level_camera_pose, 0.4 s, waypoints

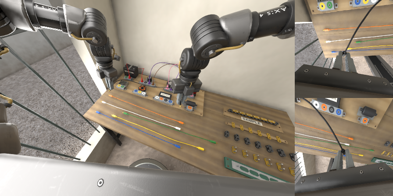R 162 385 290, 1 99 -12, 100 0 10, 11. L -205 385 393, -9 99 -9, 75 1 -66, 11. Base. Camera 577, 0 78 63, 100 0 0
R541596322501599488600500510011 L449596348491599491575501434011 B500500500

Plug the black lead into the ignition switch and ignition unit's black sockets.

R537596340500595531600500499000 L472596367518595526582500443000
